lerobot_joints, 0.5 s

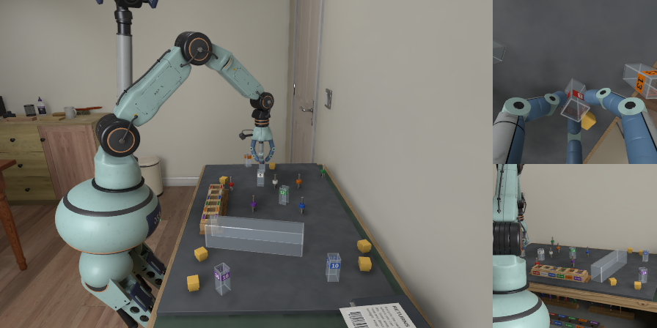R joints -31 34 91 -6 48 -47, 455 285 73, 1 1 -100, 14 99 1, 26, tips 0 -19 146, 19 10 146, -19 10 146. Torso joints 274. Base. Camera 392 -961 529, 0 93 -36, 100 0 -2
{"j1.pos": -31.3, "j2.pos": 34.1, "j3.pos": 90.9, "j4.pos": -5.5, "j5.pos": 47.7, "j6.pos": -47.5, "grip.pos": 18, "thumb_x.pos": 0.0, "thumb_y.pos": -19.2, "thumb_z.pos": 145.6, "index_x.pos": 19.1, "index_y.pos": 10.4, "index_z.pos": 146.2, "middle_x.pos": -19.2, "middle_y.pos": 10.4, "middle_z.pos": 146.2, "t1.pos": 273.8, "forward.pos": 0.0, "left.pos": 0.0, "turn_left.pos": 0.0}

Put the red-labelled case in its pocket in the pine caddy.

{"j1.pos": -28.8, "j2.pos": 20.0, "j3.pos": 104.6, "j4.pos": -5.1, "j5.pos": 47.7, "j6.pos": -52.3, "grip.pos": 7, "thumb_x.pos": 0.0, "thumb_y.pos": -10.5, "thumb_z.pos": 141.7, "index_x.pos": 4.6, "index_y.pos": 3.0, "index_z.pos": 139.3, "middle_x.pos": -4.6, "middle_y.pos": 3.0, "middle_z.pos": 139.4, "t1.pos": 273.8, "forward.pos": 0.0, "left.pos": 0.0, "turn_left.pos": 0.0}
